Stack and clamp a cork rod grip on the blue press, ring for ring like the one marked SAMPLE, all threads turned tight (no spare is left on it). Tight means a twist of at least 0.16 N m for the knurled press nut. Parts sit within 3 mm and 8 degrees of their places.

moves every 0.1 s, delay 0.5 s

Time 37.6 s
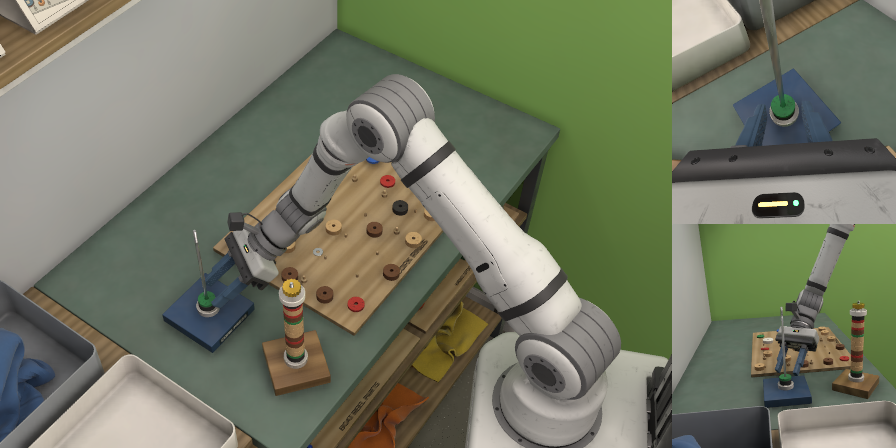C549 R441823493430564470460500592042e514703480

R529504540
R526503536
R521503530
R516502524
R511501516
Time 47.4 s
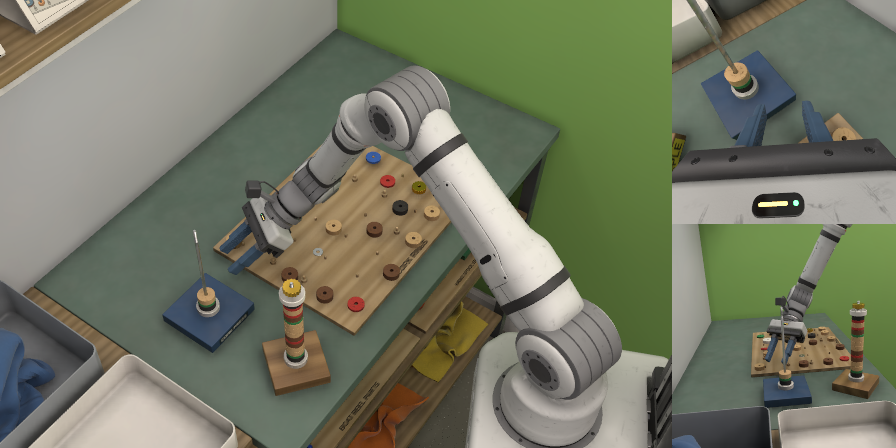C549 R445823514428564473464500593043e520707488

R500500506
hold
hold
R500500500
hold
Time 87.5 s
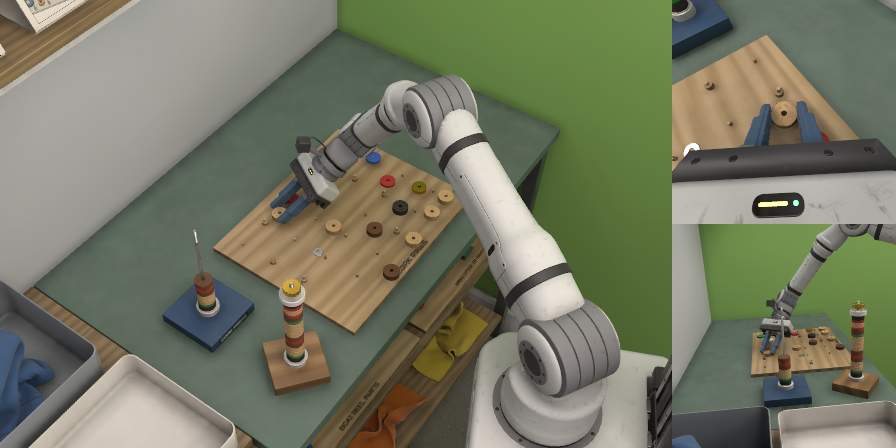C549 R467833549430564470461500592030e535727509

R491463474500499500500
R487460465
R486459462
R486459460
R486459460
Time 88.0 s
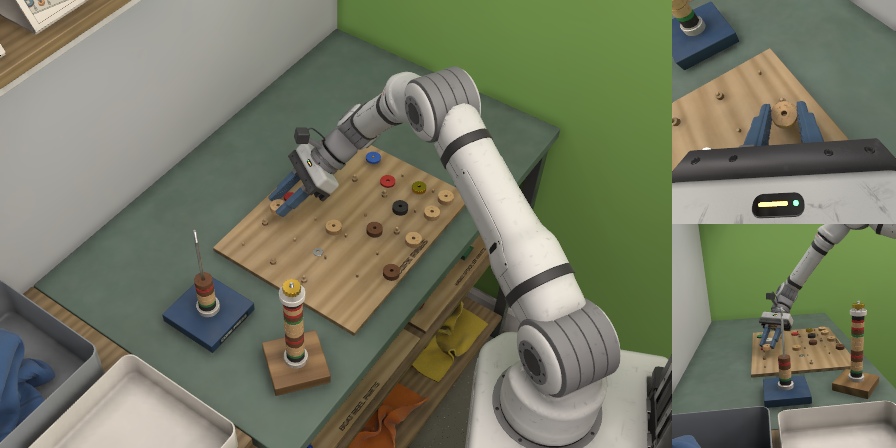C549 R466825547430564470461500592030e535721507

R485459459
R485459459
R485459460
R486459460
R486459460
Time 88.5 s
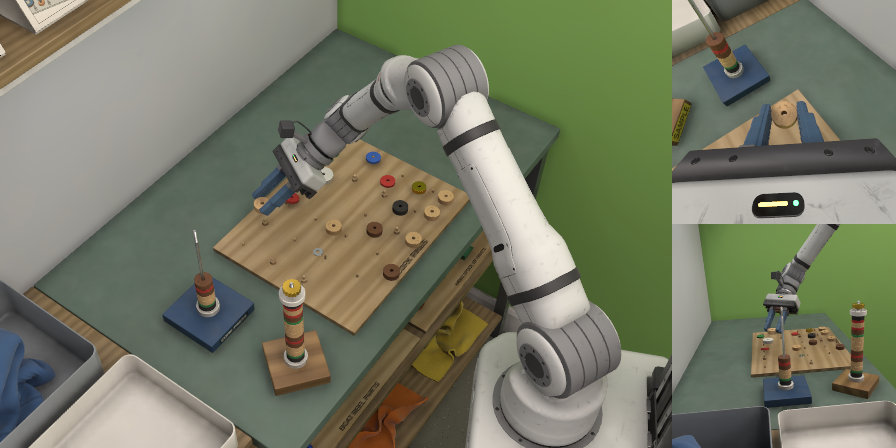C549 R460805530430565470460500592030e534701494

R485460460
R480466462
R475474465
R473486472
R474496480
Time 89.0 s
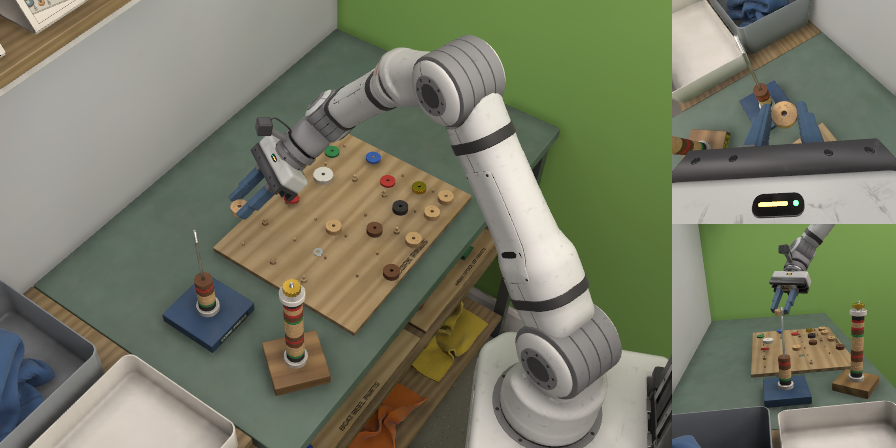C549 R452784510430565470460500592030e535684476

R480502488
R487502494
R495501497
R499500499
hold
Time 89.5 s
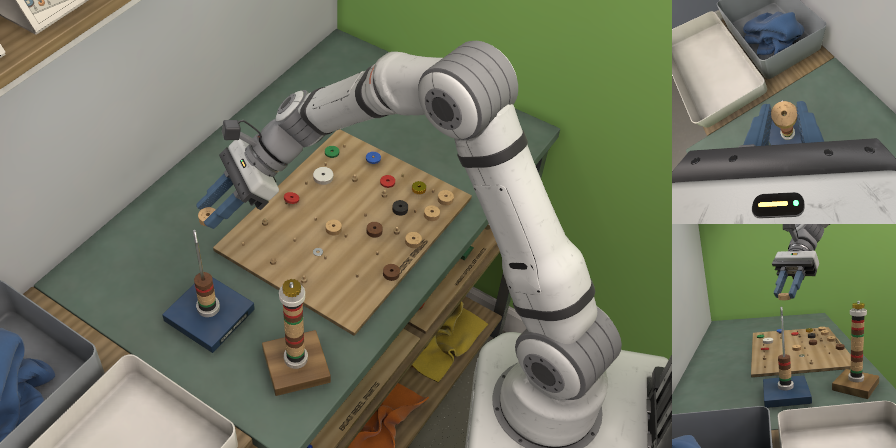C549 R442772494430565470460500592030e535675461

hold
R500501500
R500503501
R500505501
R500505501
R501505500
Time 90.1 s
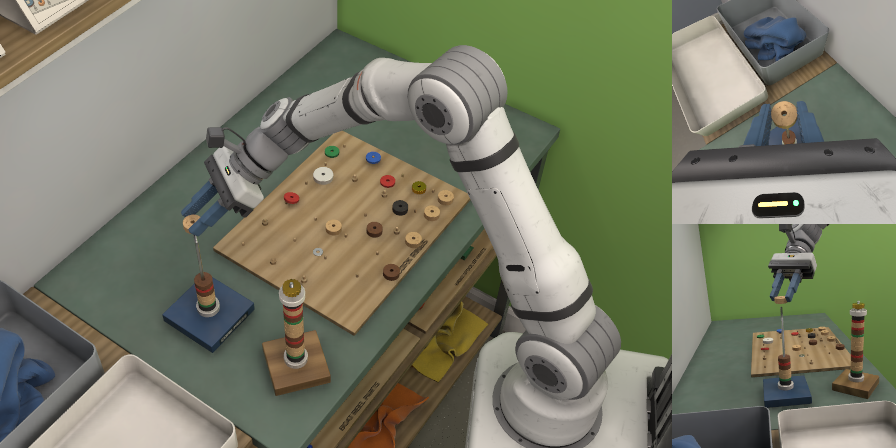C549 R436772491430565470460500592030e532676460

R501504500
R500505500
R500505500
R500505500
R500505500
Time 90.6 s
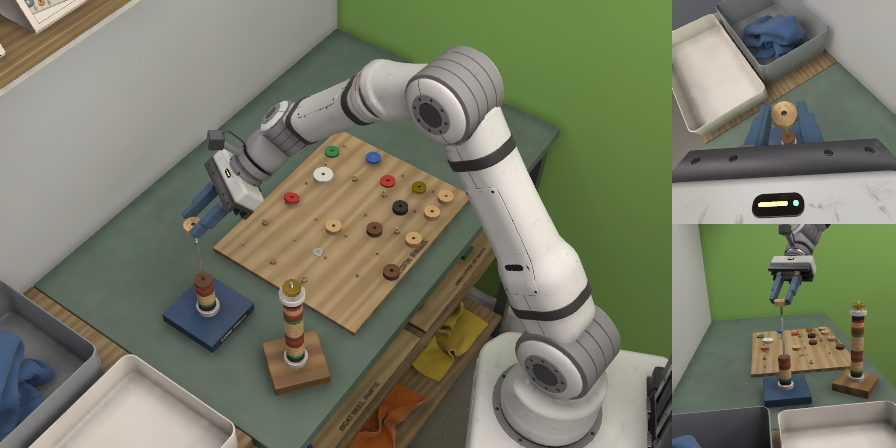C549 R436774491430565469460500592030e531677461

R500504500
hold
hold
hold
R500504500
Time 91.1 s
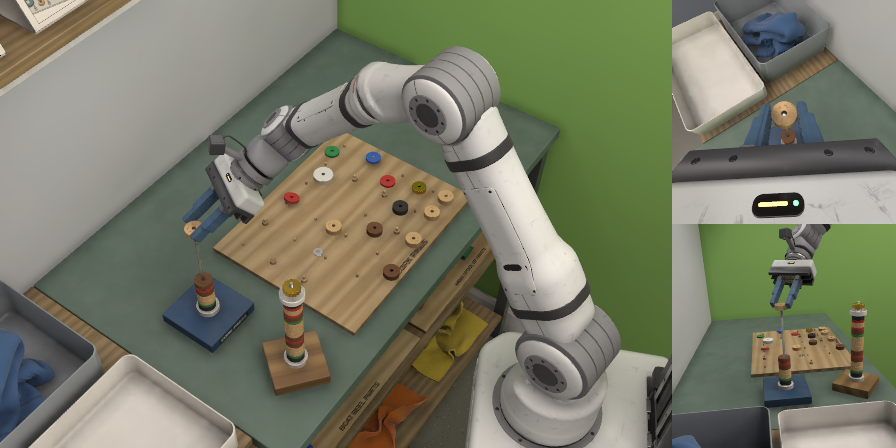C549 R436777491430565469460500592030e530678462

R500511500
R500522500
R500532500
R500542500
R500546500
R501544500
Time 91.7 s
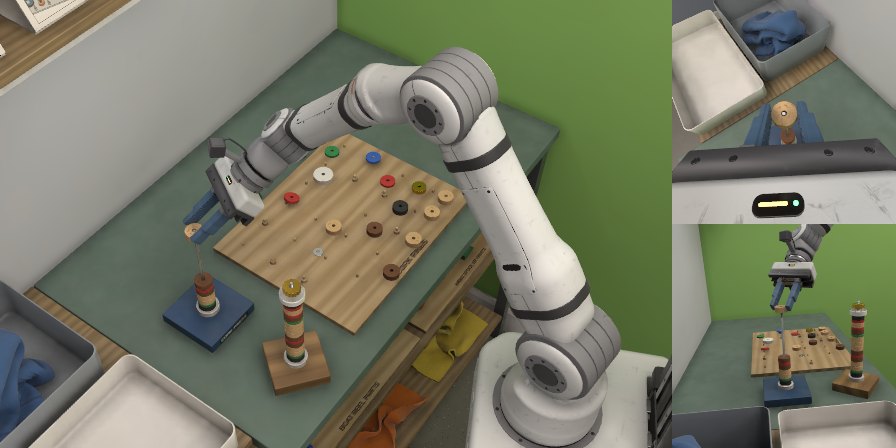C549 R436779491430565469460500592030e530678462

R501538500
R501528500
R500518500500500500513
R500508500
R500503500
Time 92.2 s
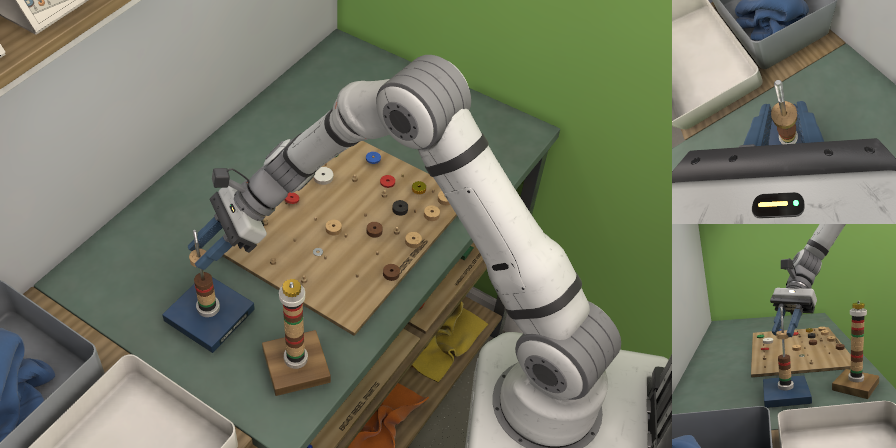C549 R436797491430564469460500592030e523686468

hold
hold
hold
hold
hold
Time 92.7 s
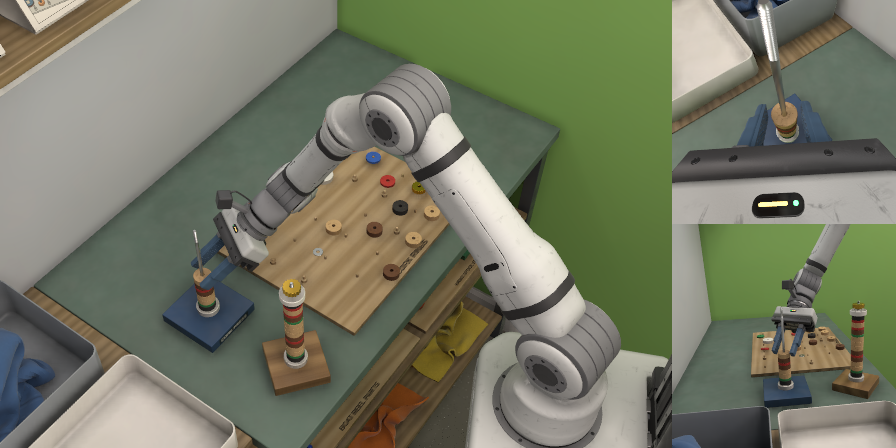C549 R436807491430564469460500592043e518694473

R504500502
R508499504
R515499507
R522499511
R530501517500501500500
R535504524500502500500
R538509531500503500500
R539513536500504500500
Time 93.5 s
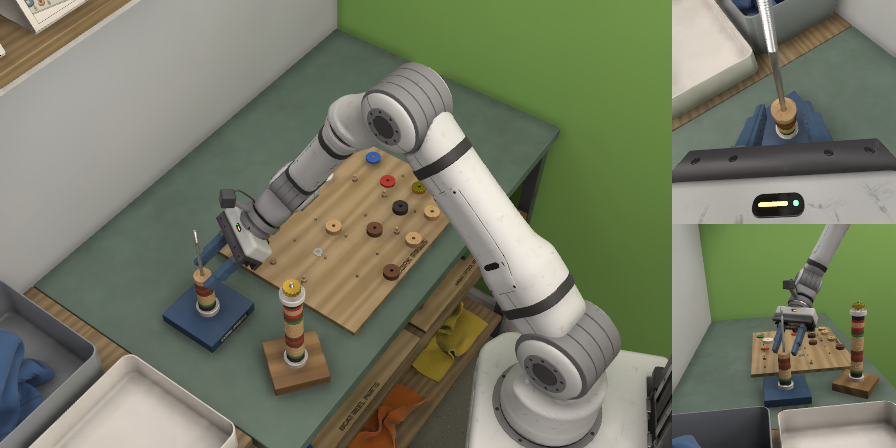C549 R438807492430564469460500592043e518693473

R539515538500504500500
R539516537500504500500
R538516537500504500500
R538516538500504500500
R539516538500504499500
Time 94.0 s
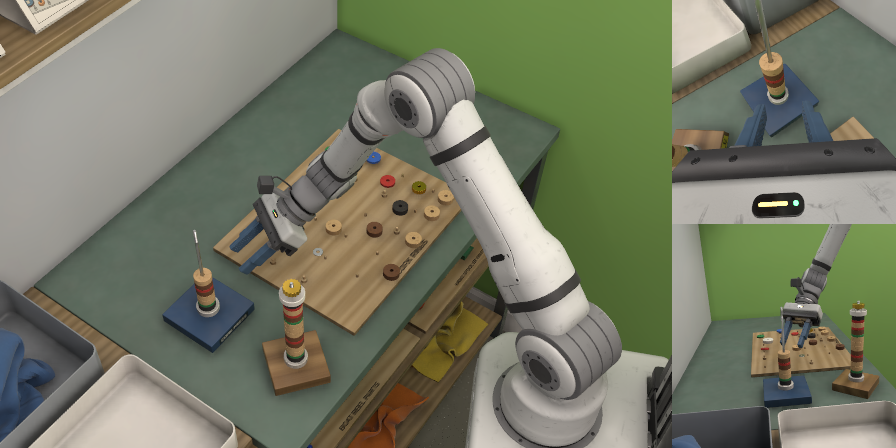C549 R454810503429564472463500593043e526692480

R538515537500504499500
R536514536501504500500
R533514533500504500500
R528511527500504500500
R522508521
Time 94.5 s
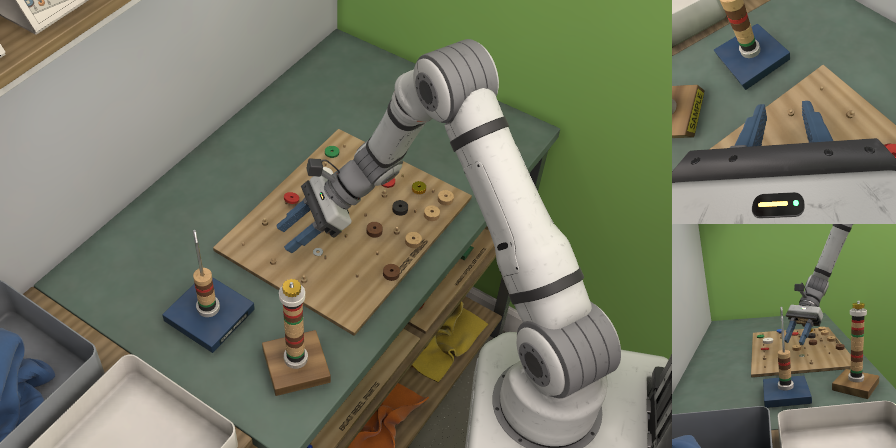C549 R474818521427564476469500595043e537698493

R514505514
R509504509500501500500
R504502504
hold
hold
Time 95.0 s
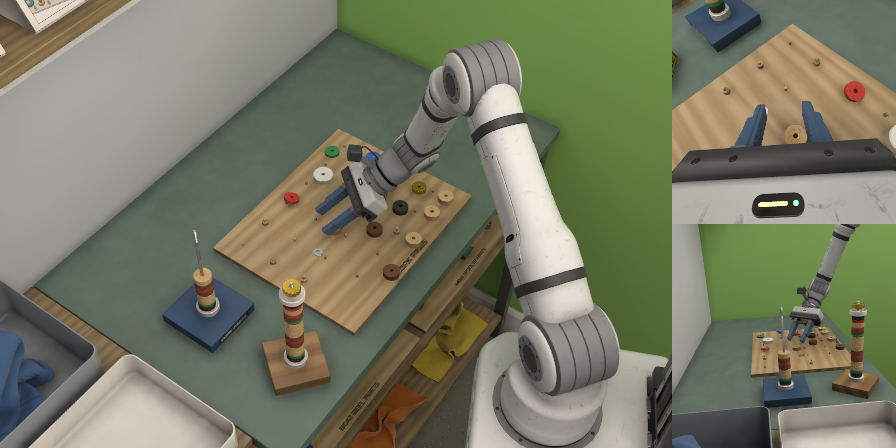C549 R490824537425564481476500597043e548705503

R499503500
R500508500
R500513500
R500516500
R499514500
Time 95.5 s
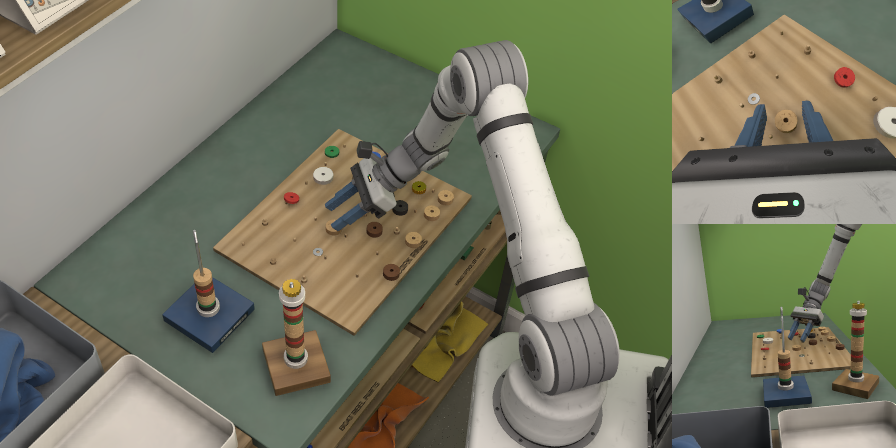C549 R494825540425564482477500597043e551708505

R499510500501500499500
R500505500
hold
hold
R500500500500500500460
